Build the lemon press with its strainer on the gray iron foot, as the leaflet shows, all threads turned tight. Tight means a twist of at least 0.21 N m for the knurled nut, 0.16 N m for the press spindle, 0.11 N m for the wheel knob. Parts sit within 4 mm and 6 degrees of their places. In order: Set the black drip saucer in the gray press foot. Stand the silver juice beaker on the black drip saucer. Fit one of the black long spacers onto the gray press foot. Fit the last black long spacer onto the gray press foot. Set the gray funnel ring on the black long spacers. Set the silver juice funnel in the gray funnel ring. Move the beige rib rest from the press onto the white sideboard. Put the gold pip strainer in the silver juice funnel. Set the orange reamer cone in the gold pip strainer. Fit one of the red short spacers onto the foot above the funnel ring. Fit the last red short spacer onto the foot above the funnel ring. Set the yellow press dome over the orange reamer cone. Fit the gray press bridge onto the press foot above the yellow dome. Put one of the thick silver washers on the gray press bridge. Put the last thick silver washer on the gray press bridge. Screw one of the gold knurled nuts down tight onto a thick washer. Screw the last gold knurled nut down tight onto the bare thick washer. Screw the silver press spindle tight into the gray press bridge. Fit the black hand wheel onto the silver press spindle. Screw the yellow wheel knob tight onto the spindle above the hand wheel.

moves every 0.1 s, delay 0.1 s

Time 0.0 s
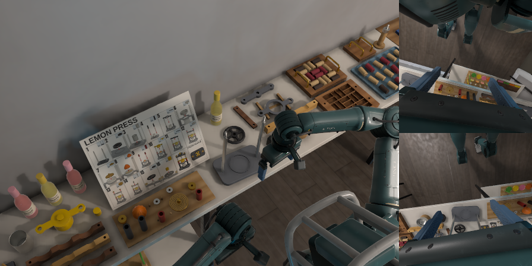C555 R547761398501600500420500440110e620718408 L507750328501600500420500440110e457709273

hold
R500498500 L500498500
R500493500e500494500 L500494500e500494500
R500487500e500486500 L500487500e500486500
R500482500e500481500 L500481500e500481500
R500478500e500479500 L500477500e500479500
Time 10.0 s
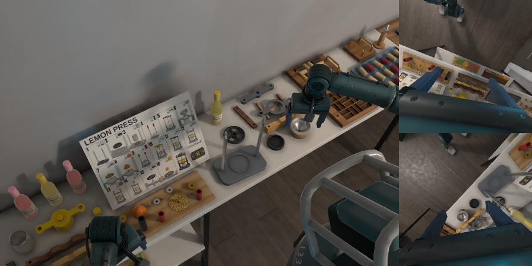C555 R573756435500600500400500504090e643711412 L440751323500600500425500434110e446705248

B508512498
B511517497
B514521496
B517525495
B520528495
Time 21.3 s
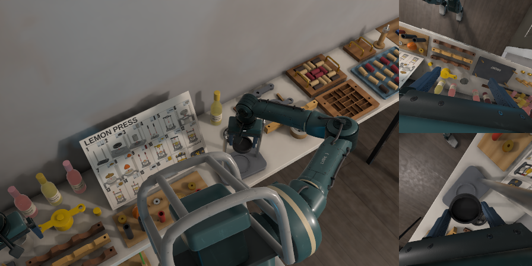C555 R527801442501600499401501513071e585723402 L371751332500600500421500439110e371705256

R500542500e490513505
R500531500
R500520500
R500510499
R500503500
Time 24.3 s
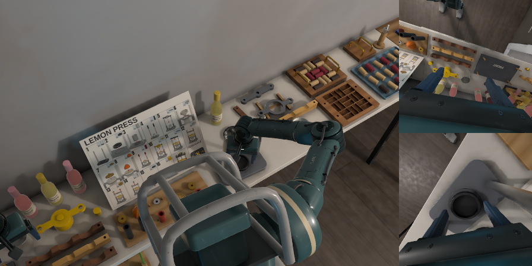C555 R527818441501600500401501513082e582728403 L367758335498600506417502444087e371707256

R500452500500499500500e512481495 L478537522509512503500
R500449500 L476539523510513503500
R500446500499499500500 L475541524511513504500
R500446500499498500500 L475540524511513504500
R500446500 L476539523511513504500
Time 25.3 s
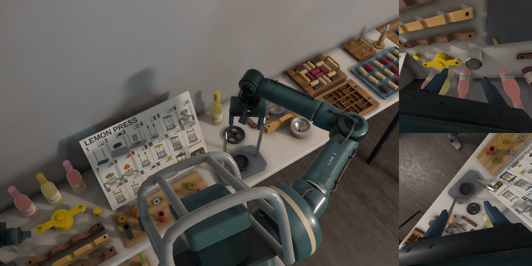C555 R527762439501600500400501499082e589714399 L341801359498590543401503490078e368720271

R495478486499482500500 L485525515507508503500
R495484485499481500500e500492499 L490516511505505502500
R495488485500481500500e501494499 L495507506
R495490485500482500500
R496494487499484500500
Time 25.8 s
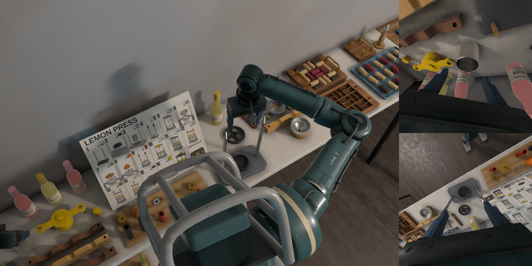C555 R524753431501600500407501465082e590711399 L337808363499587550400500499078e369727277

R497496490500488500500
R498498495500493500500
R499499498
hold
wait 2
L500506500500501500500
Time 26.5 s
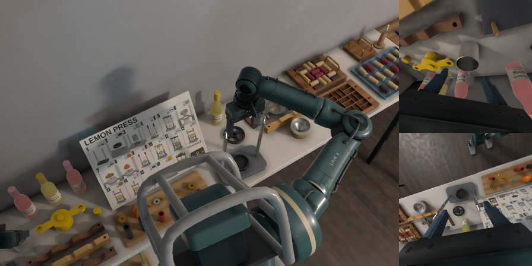C555 R523752428501600499411500453082e590711399 L337808363499587550400500498078e369726277

L500511499
L500515500
L500516500
L500517500
L500516500
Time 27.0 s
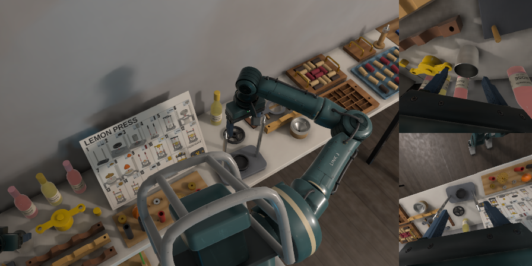C555 R523752428501600499411500454082e590711399 L337814363500587550400500499078e369730278

L500514500
L500511500
L500506500
hold
hold
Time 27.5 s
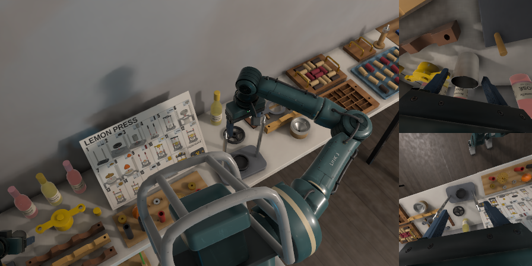C555 R523752428501600499411500454082e590711399 L337821363500587550400500499078e370734281

L500500500500500500468
hold
hold
hold
hold
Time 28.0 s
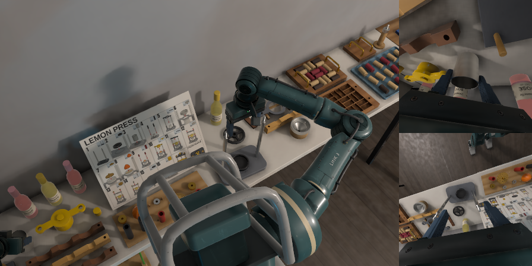C555 R523752428501600499411500454082e590711399 L337821363500587550400500499057e370734281

hold
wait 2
L500492500e498491499
L500482500
L500470500500499501500
L503463500500498500500
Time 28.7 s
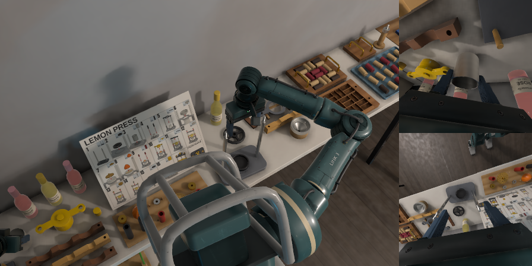C555 R523752428501600499411500454082e590711399 L337814363499587550400499499057e369729278

L515461502500496500500
L529463505500495500500
L538468507500495500500
L542471508500495499500e499481492
L544472508500494499500e501482496
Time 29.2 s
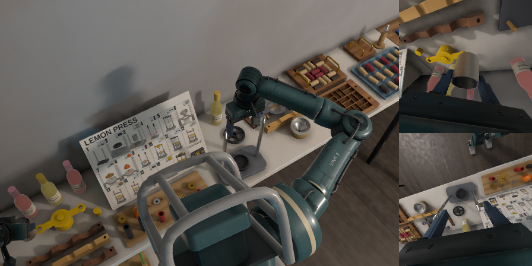C555 R523752428501600499411500454082e590711399 L352795366495587550400499490057e368717271

L543472507500494500500
L543473507500495500500
L544473508500495499500
L544472508500494499500
L544472508500494499500
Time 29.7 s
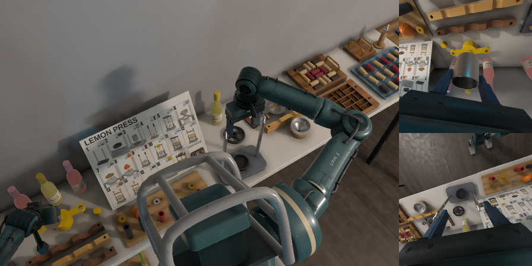C555 R523752428501600499411500454082e590711399 L376779371489587549402500480057e368711273

L543473507500495500500e501486517
L543473507500495500500
L544473507500495499500
L543473508500495499500
L543473508500495500500
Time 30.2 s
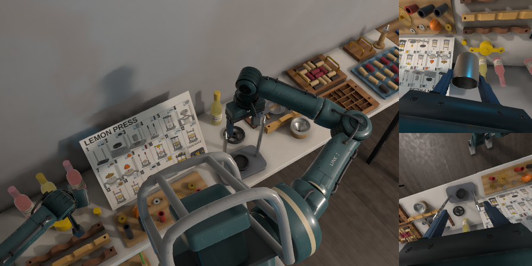C555 R523752428501600499411500454082e590711399 L397766375486587548404500471057e369705282

L543472507500495500500e511478534
L543473507500495500500e514476535
L543473507500495499500e517478535
L541475507500495499500e519479533
L537477506500496500500
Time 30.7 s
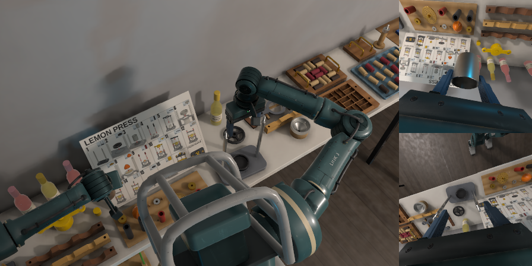C555 R523752428501600499411500454082e590711399 L423750380481587546408500461057e378691305

L527482505500497500500
L517488503500498500500
L508495501
hold
hold
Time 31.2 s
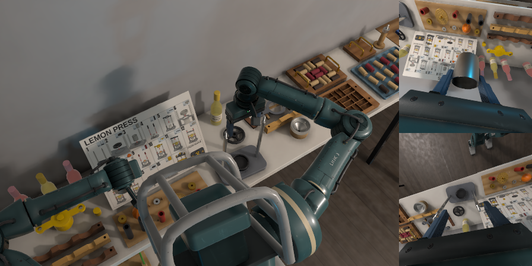C555 R523752428501600499411500454082e590711399 L431744381479587545409500458057e383687312

hold
B500498500
B500496500
B500493500
B500490500
B500486500
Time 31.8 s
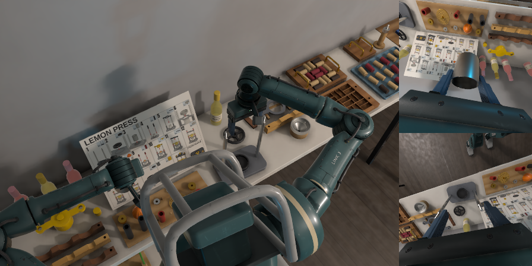C555 R525752430501600499411500454082e592711400 L434744383479587545409500458057e385687313

B500483499
B500481499
B500479500
B500476500
B500474500
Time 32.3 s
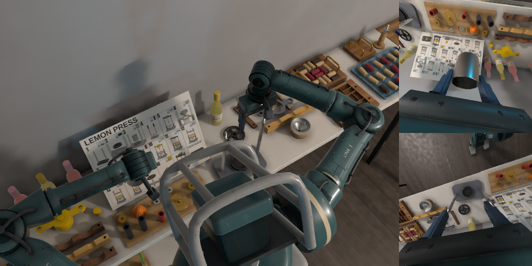C555 R535752436501600499411500454082e602711406 L443744389479587545409500458057e394687319

B501471499
B501470499
B500468499
B500466500
B500465500
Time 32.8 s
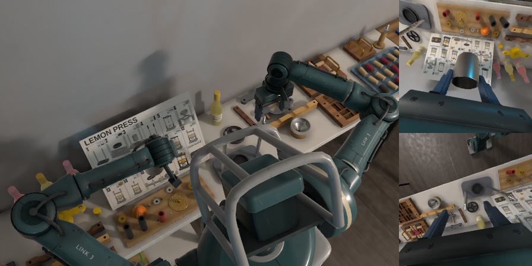C555 R548752444501600499411500454082e613711413 L456744397479587545409500458057e405687327

B500464499
B500463499
B501461499
B501460499
B500461499
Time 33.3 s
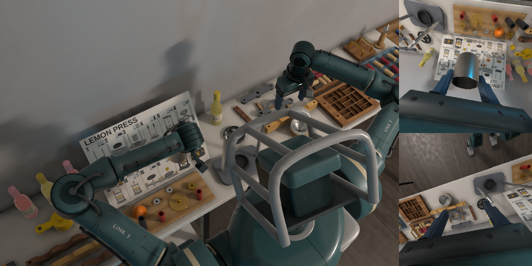C555 R565752455501600499411500454082e630711424 L473744409479587546409500459057e422687338

B500462500
B500461500
B500461499
B500462499
B501463499
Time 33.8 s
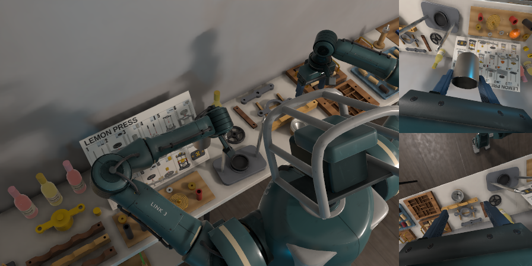C555 R586752468501600499411500454082e652711437 L494744422479587545409500459057e444687352

B501464499
B500465499
B500466500
B500468500
B500471499
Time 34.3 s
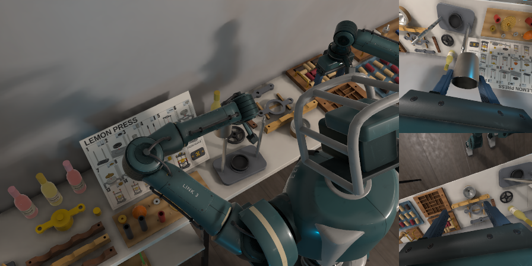C555 R602752478501600499411500455082e668711447 L510744432480587546409500459057e460687363

B500473499
B501475500
B501477500
B500479499
B500482499
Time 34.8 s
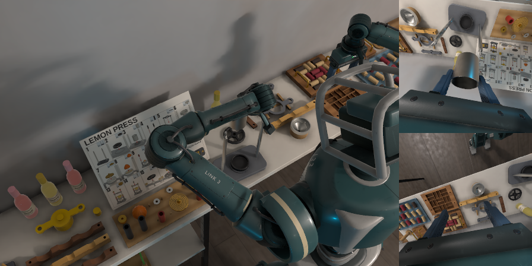C555 R613752485501600499411500455082e680711454 L521744440480587546409500459057e471687370

B500485500
B500488500
B500490500
B500493500
hold
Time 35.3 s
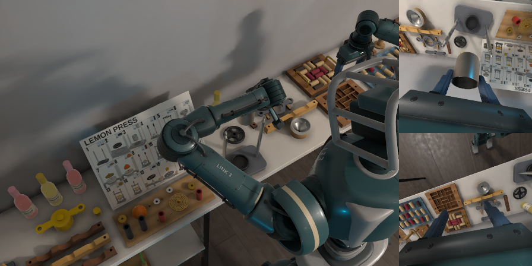C555 R619752489501600499411500455082e685711458 L526744443480587546409500459057e477687374

hold
hold
hold
hold
L500503501
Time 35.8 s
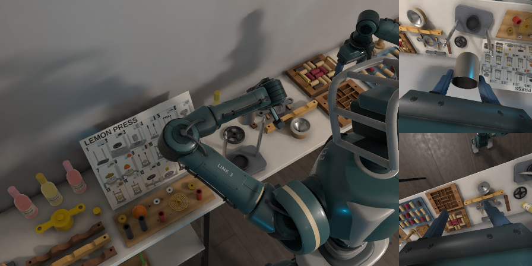C555 R619752489501600499411500455082e685711458 L526744443480587546409500459057e477687374

L500506501
L500507501500499500500
L500507500
L500504500
hold
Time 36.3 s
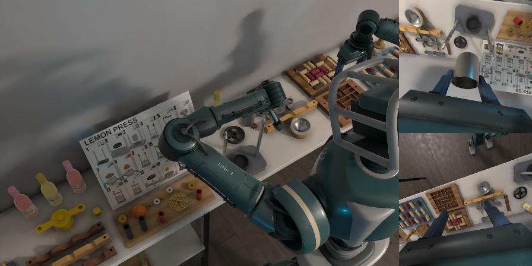C555 R619752489501600499411500455082e685711458 L526747443479587545409500459057e477689375

hold
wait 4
L500508500
L500517500
L500529500
L500539500
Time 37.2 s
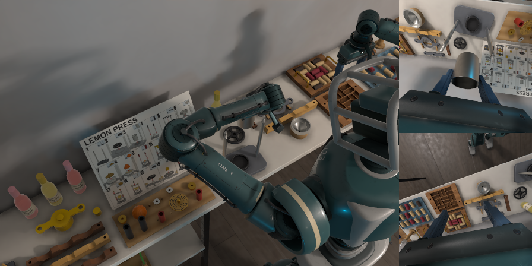C555 R619752489501600499411500455082e685711458 L526752443479587546409500459057e477692377

L500547500e499523510
L500550500e501524511
L501549500e503527512
L501550500e501529510
L500549500e503531509
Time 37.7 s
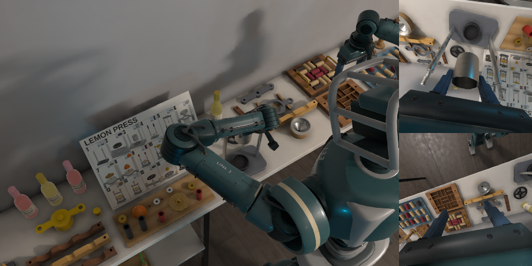C555 R619752489501600499411500455082e685711458 L527779443479587545409500459057e477707383

L500548500e504531508
Re500500500 L500545500e504528506
L500538500e503523504
L500528499
L500519500
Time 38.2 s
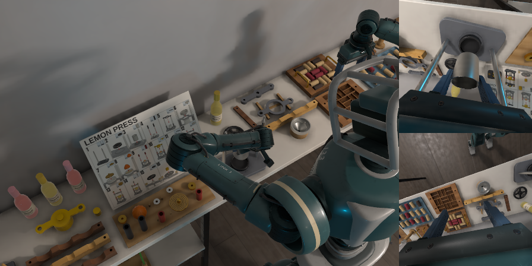C555 R619752489501600499411500455082e685712458 L527803443479587545409500459057e479721386

L500509500
hold
hold
hold
hold
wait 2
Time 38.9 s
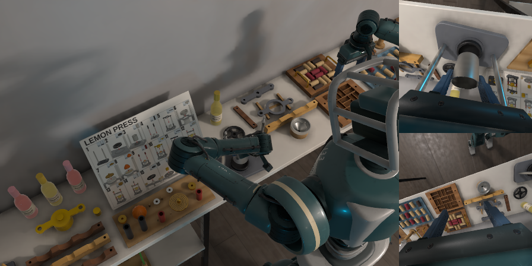C555 R619752489501600499411500455082e685712458 L527806443479587545409500459057e479723386

L500504500
L500509499
L501512499
L501511500501500500500
L500510500
L500509500
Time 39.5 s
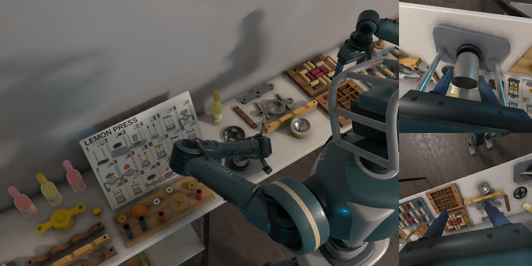C555 R619752489501600499411500455082e685712458 L527811443479586546409500459057e480727386

L500509499e503503502
L500509500
hold
hold
hold
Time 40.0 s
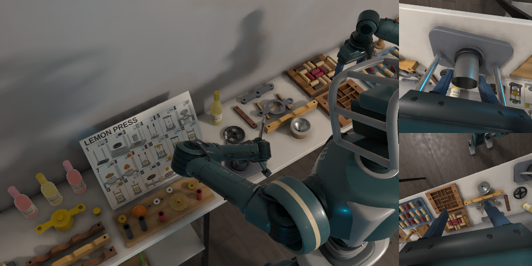C555 R619752488501600499411500455082e685711458 L527815443479586546409500459057e481729387

L500501499500500500514
hold
L500500500
hold
hold
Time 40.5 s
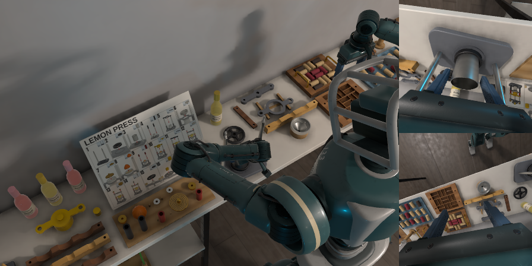C555 R619752489501600499411500455082e685711458 L527815443479586546409500459071e481729387

hold
L500491500
L500481500500500500486
L499471500
L500464500e495475498
L500456500e496469498
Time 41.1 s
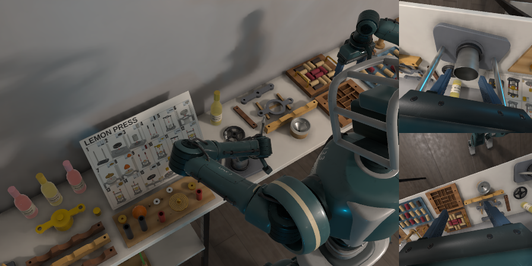C555 R619752489501600499411500455082e685711458 L527808443479586546409500459058e479724386

Re500501500 L500452500e495467495
L500448501e496468493
L500446500e498467492
L499445500e498466490
L499447500500499500500e500469490
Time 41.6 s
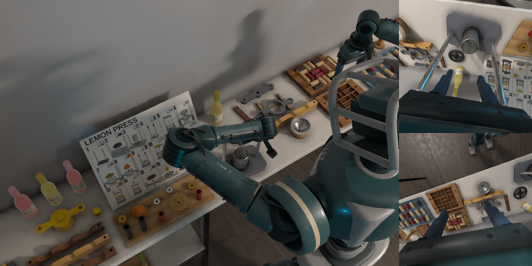C555 R619752489501600499411500455082e685712458 L527780443479586546409500459057e477706382

L494449496500496501500e497472486
L486455491500493501500e496475482
L474472484501488501500
L463490477501484502500
L459500473501482502500
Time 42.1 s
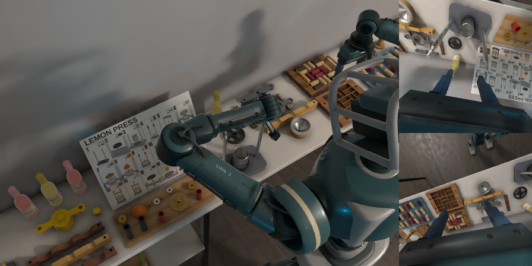C555 R619752489501600499411500455082e685711458 L520756439473586544414500449057e474693373

L458501473501481502500e486501470
L458500473501481502500e488501469
L459499472501481502500e488504468
L459500472501481502500e490506469
L458500472501481502500e491505467
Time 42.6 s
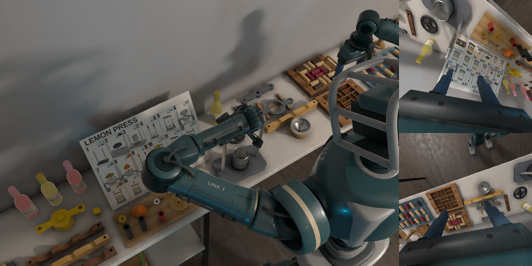C555 R619752489501600499411500455082e685711458 L496756422455583532440498420057e466695352

L459499472501481502500
L460500471501481502500
L460500471501482503500
L460501471501482503500
L460506472501481502500e499510472
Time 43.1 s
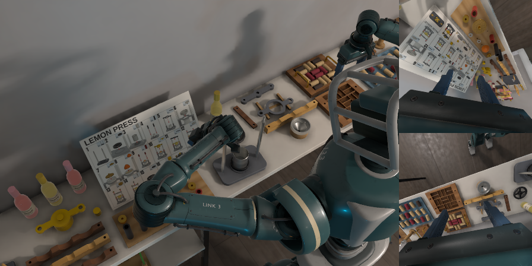C555 R619752489501600499411500455082e685711458 L474756406443581516471498404057e463700334

L461514473501482502500e500511475
L464524474500483502500e500515481
L466534475499484502500e499515484
L467538476500484502500e500514489
L468538476500484502500
